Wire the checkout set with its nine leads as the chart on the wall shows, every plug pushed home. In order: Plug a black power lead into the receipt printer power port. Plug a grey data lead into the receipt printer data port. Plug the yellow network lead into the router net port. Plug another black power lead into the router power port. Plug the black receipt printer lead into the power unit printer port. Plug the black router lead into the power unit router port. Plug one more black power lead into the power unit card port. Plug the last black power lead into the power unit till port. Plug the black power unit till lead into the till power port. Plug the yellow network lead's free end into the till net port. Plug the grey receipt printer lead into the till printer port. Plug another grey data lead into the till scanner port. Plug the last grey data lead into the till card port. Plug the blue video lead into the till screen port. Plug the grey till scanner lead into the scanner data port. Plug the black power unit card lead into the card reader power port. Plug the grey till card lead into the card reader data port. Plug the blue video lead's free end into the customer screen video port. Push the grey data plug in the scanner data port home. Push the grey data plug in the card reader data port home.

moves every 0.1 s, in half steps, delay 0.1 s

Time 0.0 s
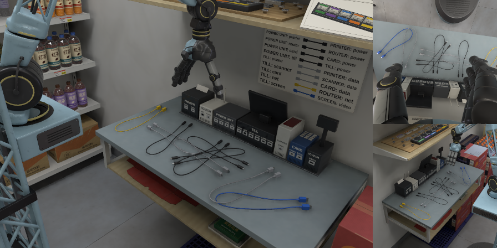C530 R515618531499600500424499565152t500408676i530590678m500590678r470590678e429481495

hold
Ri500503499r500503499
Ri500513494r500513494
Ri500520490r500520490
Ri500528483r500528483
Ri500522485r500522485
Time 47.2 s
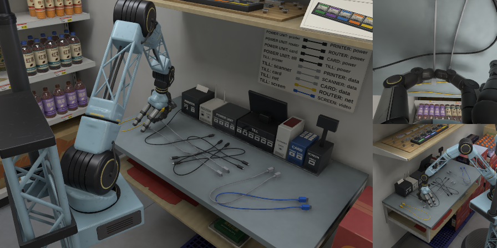C530 R471703617488599512429500430000t500486658i530624657m500508660r470625657e461557525

R502484500499504504500
R504470499497512509500
R510470500495524517500e515498494
R515482504492534526500e531510501
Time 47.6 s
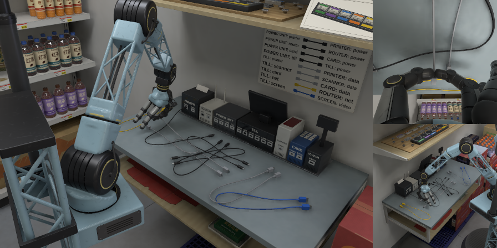C530 R472698617483598512422494437000t500486658i530625656m500508660r470622659e463556524

R519492505489540532500e545520505
R521496505490542536500e555524503
R521494507492542538500e559524501
R525494506492542538500e558526497
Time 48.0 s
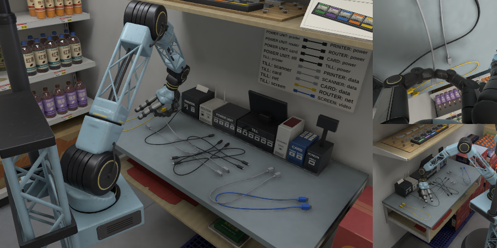C530 R475697619466593512412473461000t500486658i530625656m500508660r470622659e470559524

R528490508492540538500e560526494
R528490508494540537500e560526492
R530490509496540539500e561524488
R532492509496542539500
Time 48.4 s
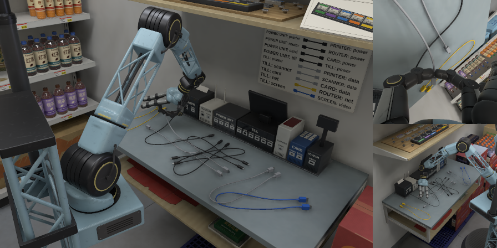C530 R480694621447582520415448490000t500486658i530625656m500508660r470622659e482564524

R534494509496542537500
R534496509498542537500
R534498511498542537500
R532498513498542537500
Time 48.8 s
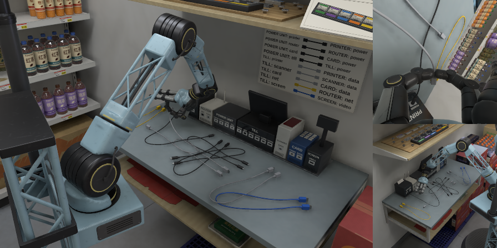C530 R487692624435565539437425519000t500486658i530625656m500508660r470622659e496570519

R530498511498542539500e547522480
R528496512500542538500
R526498512500542538500
R524500512500542538500
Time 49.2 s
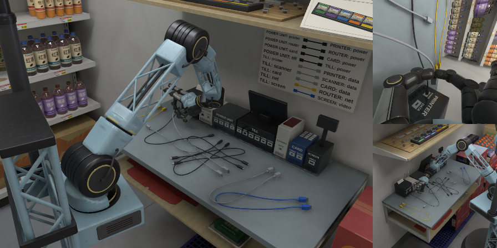C530 R493691627434549556464413534000t500486658i530625656m500508660r470622659e504574516

R527502514502540538500
R529508518504540536500
R532518523505536532500
R533526527506530525500e538548500
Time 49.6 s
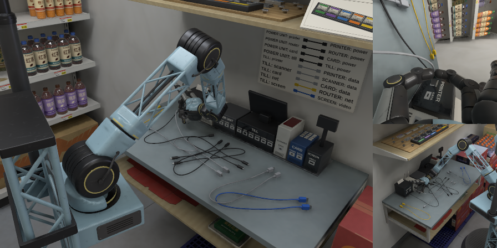C530 R499692631442532575499408539000t500486658i530625656m500508660r470622659e513579511

R526528526505518515500e528542508
R519524519501510508500e518532509
R511512508
R504504501
